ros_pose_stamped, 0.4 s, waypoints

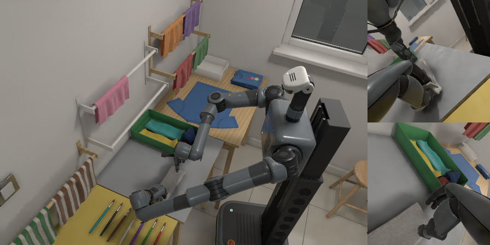R 533 11 62, -2 14 -99, 9 -99 -14, 50, tips 17 13 123, 27 79 124, 6 80 124, -16 80 121. L 589 208 21, -9 -19 -98, 44 87 -21, 2, tips 18 -42 120, 25 -60 124, 6 -62 124, -13 -57 122. Base. Camera 465 1039 1346, 4 -73 -68, -99 -12 7
right_pose: {position: {x: 0.5335, y: 0.0112, z: 0.0622}, orientation: {x: -0.997, y: -0.043, z: 0.005, w: 0.069}}
right_gripper: {position: 0.0497}
right_thumb: {thumb_x: 0.0170, thumb_y: 0.0134, thumb_z: 0.1235}
right_index: {index_x: 0.0265, index_y: 0.0793, index_z: 0.1243}
right_middle: {middle_x: 0.0056, middle_y: 0.0797, middle_z: 0.1244}
right_ring: {ring_x: -0.0155, ring_y: 0.0800, ring_z: 0.1211}
left_pose: {position: {x: 0.5890, y: 0.2083, z: 0.0215}, orientation: {x: -0.232, y: -0.967, z: 0.104, w: 0.022}}
left_gripper: {position: 0.0023}
left_thumb: {thumb_x: 0.0176, thumb_y: -0.0421, thumb_z: 0.1204}
left_index: {index_x: 0.0247, index_y: -0.0601, index_z: 0.1241}
left_middle: {middle_x: 0.0056, middle_y: -0.0618, middle_z: 0.1244}
left_ring: {ring_x: -0.0134, ring_y: -0.0569, ring_z: 0.1218}
base: {forward: 0.0000, left: 0.0000, turn_left: 0.000}

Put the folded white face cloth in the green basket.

right_pose: {position: {x: 0.5280, y: 0.0156, z: 0.0372}, orientation: {x: -0.997, y: -0.043, z: 0.005, w: 0.069}}
right_gripper: {position: 0.0496}
right_thumb: {thumb_x: 0.0163, thumb_y: 0.0144, thumb_z: 0.1235}
right_index: {index_x: 0.0264, index_y: 0.0795, index_z: 0.1243}
right_middle: {middle_x: 0.0056, middle_y: 0.0798, middle_z: 0.1244}
right_ring: {ring_x: -0.0153, ring_y: 0.0794, ring_z: 0.1212}
left_pose: {position: {x: 0.5885, y: 0.2097, z: 0.0170}, orientation: {x: -0.235, y: -0.966, z: 0.103, w: 0.024}}
left_gripper: {position: 0.0000}
left_thumb: {thumb_x: 0.0207, thumb_y: -0.0643, thumb_z: 0.1092}
left_index: {index_x: 0.0237, index_y: -0.0423, index_z: 0.1171}
left_middle: {middle_x: 0.0056, middle_y: -0.0508, middle_z: 0.1204}
left_ring: {ring_x: -0.0135, ring_y: -0.0549, ring_z: 0.1211}
base: {forward: 0.0005, left: 0.0002, turn_left: 0.000}
